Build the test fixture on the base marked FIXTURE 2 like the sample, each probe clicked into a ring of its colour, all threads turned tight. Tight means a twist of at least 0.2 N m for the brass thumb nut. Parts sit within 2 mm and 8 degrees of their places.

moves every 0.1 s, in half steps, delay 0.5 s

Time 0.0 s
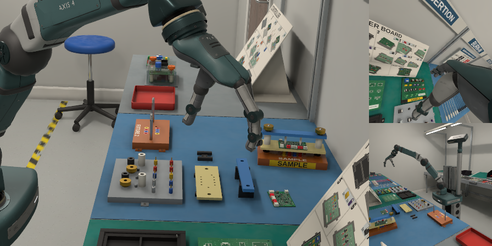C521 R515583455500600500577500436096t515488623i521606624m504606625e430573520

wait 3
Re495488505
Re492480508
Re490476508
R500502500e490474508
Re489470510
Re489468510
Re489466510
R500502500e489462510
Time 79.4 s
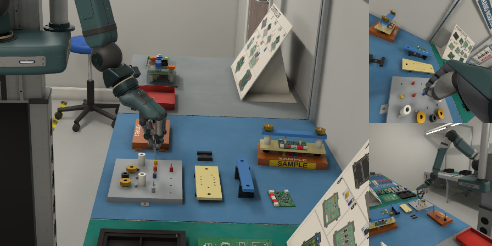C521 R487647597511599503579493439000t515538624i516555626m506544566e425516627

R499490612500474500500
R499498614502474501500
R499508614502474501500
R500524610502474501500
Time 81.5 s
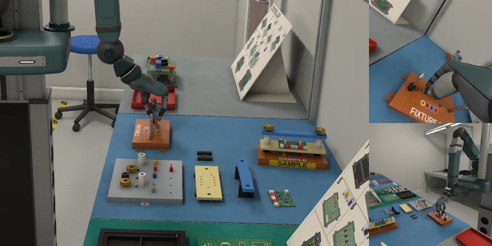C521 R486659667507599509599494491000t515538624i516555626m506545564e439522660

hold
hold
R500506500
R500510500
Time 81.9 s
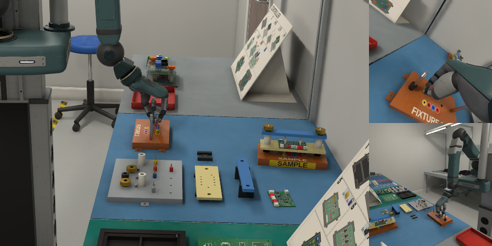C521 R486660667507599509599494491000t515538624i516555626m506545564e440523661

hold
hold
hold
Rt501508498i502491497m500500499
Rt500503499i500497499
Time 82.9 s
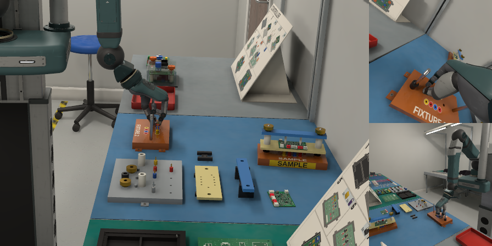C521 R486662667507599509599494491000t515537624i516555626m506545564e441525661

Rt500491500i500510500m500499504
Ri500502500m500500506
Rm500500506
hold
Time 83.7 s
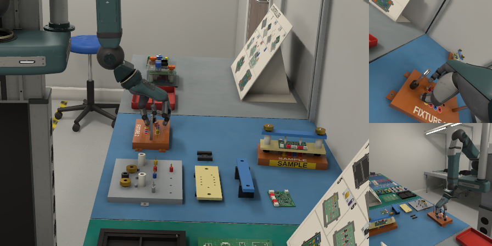C521 R486662667507599509599494491021t515522624i515572626m507544570e441525661

R495424478500504500500
R491420454499510502500
R487440424498516501500
R484464403496522501500
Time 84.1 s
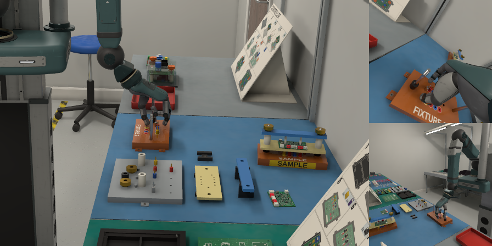C521 R486662667507599509599494491021t515521624i515572625m507543574e441524661

R485484393496524501500
R485496386496524501500
R483502386496526501500
R481506383496526501500
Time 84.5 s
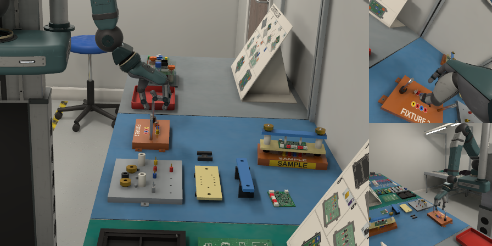C521 R485645660508599508599494486021t515521624i515572625m507543574e426509656

R481512383495524503500
R481514383495524503500
R481516383496524501500
R481518383496522501500
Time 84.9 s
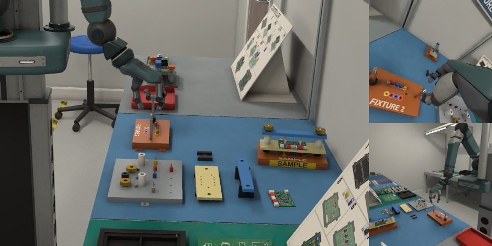C521 R482642640508600505595494471021t515521624i515572625m507543574e423508648

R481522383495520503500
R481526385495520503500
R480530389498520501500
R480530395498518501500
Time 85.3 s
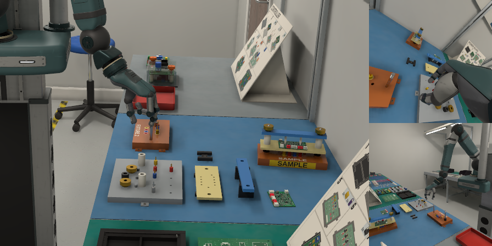C521 R478644617507600502588494454021t515521624i515572625m507543574e422509637

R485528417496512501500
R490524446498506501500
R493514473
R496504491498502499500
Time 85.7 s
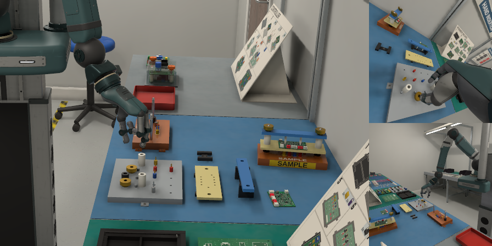C521 R474648593506600498580494440021t515521624i515572625m507543574e421515625

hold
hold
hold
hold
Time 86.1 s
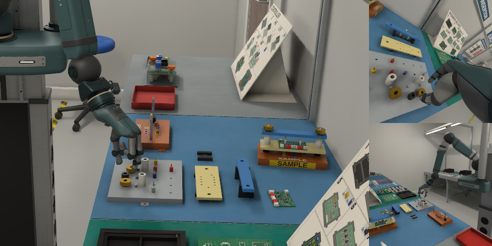C521 R472654576505600497574494433021t515521624i515572625m507543574e422521615

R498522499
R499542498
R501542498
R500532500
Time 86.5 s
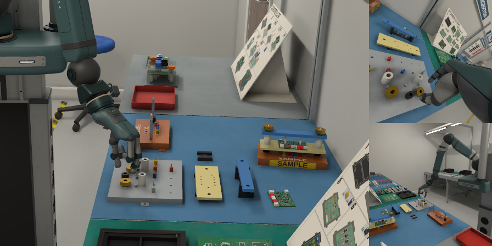C521 R471655574505600496574494433021t515521624i515572625m507543574e422522614

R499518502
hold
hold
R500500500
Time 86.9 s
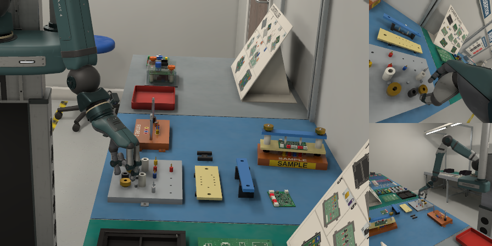C521 R471661574505600496574494432021t515521624i515572625m507543574e425527612

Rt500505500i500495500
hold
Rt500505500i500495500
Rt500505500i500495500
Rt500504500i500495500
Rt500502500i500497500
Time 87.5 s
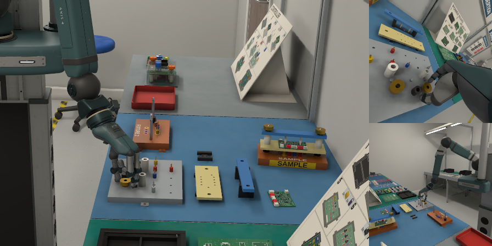C521 R471664574505600496574494433021t515521624i515572625m507543574e426529611

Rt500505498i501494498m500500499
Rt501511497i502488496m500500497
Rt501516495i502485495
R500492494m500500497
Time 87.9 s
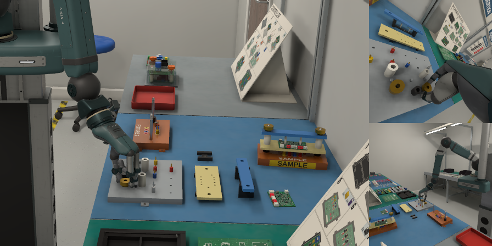C521 R471664574505600496574494433012t515527625i515566626m507543574e426529611

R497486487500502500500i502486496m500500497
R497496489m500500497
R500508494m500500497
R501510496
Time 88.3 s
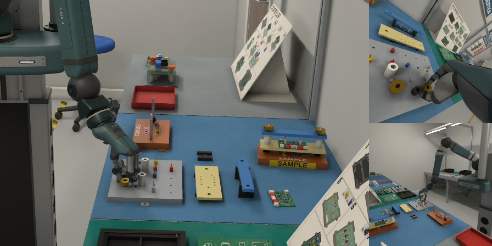C521 R471664574505600496574494433010t515528624i515564625m507543573e426529611

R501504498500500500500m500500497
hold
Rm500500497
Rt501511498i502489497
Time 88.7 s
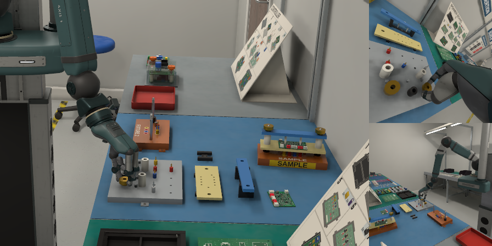C521 R471662573505600496573494432009t515529624i515564625m507543569e425528610

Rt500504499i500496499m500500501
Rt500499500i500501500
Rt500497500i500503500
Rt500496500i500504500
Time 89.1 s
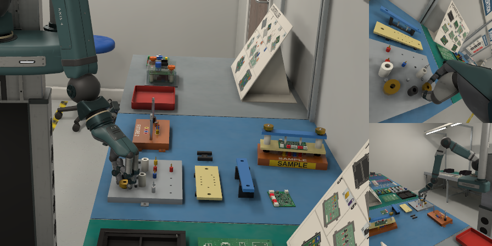C521 R471664572504600496573494432009t515529624i515564625m507544566e425529610

hold
Ri500503500m500500502
Rt500499500i500502500m500500505
Rt500499500m499500506
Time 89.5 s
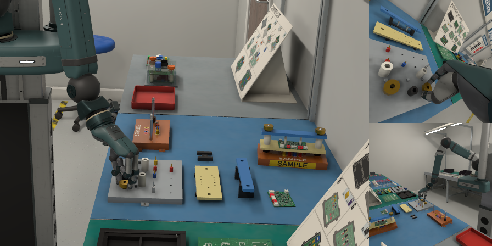C521 R471664572504600496573494432012t515527624i515566625m507543566e425529610

Ri500501500m499500505
R500494500t500499500
R499476502501502498500m500500502
R498456508503506497500
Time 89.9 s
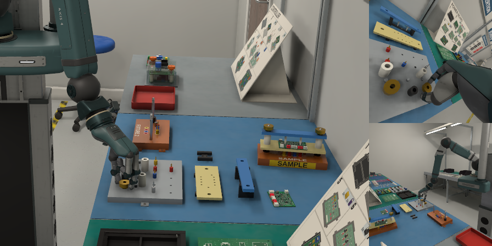C521 R471664572504600496573494432017t515524624i515569625m507543567e425529610

R496450514506510491500
R495456519509516488500
R496466524512518487500
R496470524512518487500
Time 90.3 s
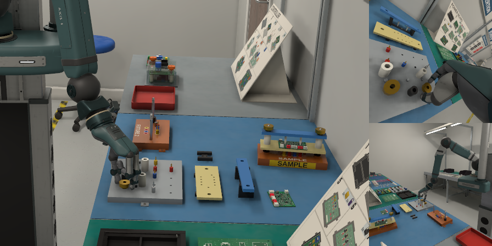C521 R471663572505600496573494432018t515523624i515571625m506543573e424527611

R496474524512518487500
R496480522512518487500
R497500520511516489500
R498520514508512492500
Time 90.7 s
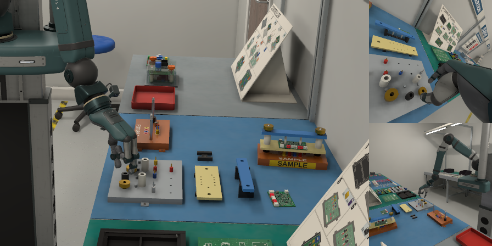C521 R471653575512599500565492425019t515523624i515571625m506543574e420519615

R498534508
R499536502
R500522500
hold
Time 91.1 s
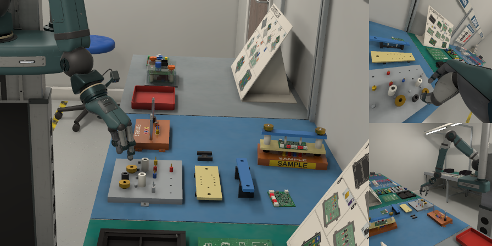C521 R470648580521597506555493417019t515523624i515571625m506543574e418516618

hold
R500520500i500499500
R500540500501500498500t500504499i500495499
R500540500t500503500i500496500
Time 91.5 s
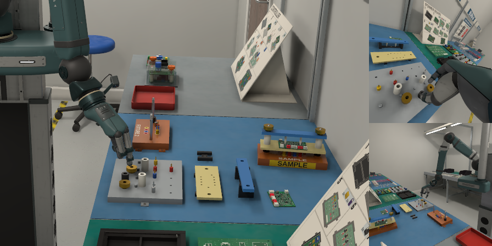C521 R470654582525596509551494414019t515523624i515571625m506543574e422521616

R500530500t500505499i500495499m500500499
R498518501500500500500t500501501i500499501m500501500
Rt500503500i500496499
Rt500498500i500501500m500500501
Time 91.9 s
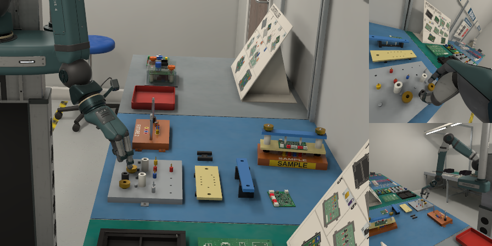C521 R470658582525596509551494414018t515523624i515571625m506543574e424525613

Rt500499500
Rt500503501i500497501
Rt500503501i500497501
Rt500505500i500495500
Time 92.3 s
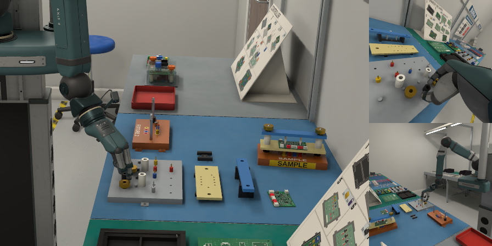C521 R470663582526596509551494414013t515527624i515567625m506543573e426529612

Rt500506500i501494500
Ri501494500
Rt500501500i500498500
Rt500505498i500495498m500500499
R500500500t501509496i501490496m500500497
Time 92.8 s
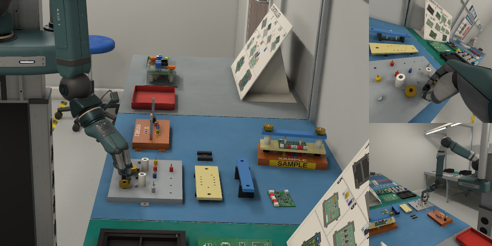C521 R470663582526596508551494414009t515529625i516564626m506543574e426529612

R500498500t501512496i501488496
R502484507500498500500i502489496m500500497
R505468520500496500500t502512497m500500497
R509460550500490500500m500500497
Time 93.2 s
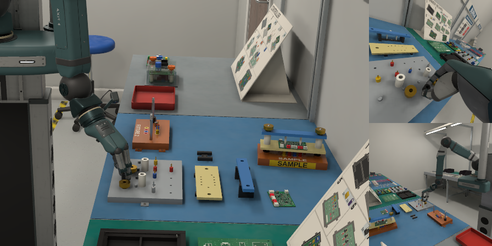C521 R470663582526596508551494414005t515532625i516561626m506543574e426529612

R516460579500482500500m500500497
R520460594500478500500
R523460601500476500500m500500497
R522462603500476500500
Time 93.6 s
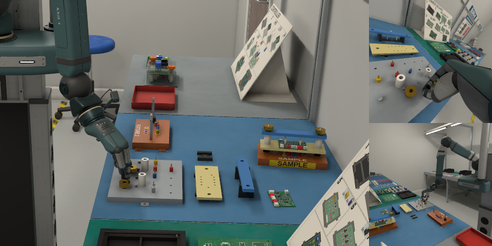C521 R470662583526596509551494414004t515532624i516559625m506543571e426527612

R524464604502476501500m500500497
R526464606502474501500
R525466608500472500500m500501498
R525468608501472498500
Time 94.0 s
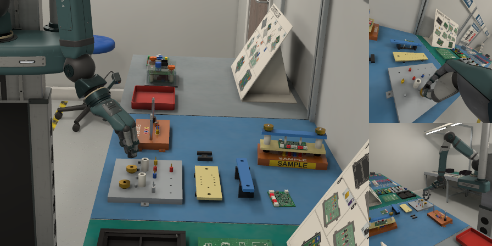C521 R473653598525596511561494421004t515533624i516559625m506544568e425519623

R523474601502476501500
R517492575502482501500
R511508544502490501500
R506512522
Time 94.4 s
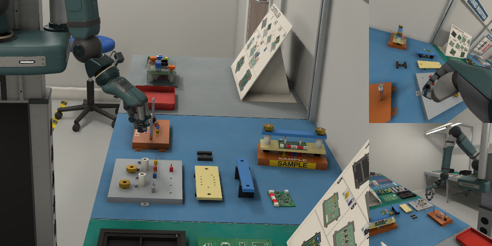C521 R478645619522596515574494433004t515533624i516559625m507544565e424511636

R502504509501498498500
hold
hold
R502508501
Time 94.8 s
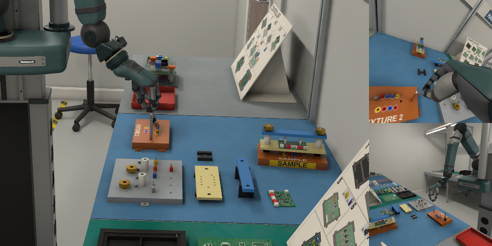C521 R482640638519596519585494447004t515533624i516559625m507545564e422507646

R502516501
R500520500
R500520500
R500518500
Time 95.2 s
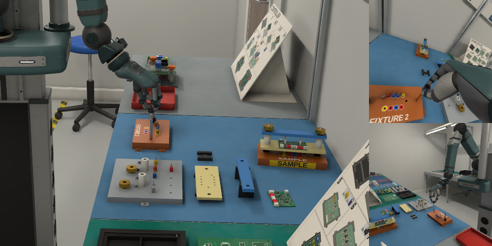C521 R483641641519596520586493449004t515533624i516559625m507545564e424509647

R500516500
R498510499
hold
hold
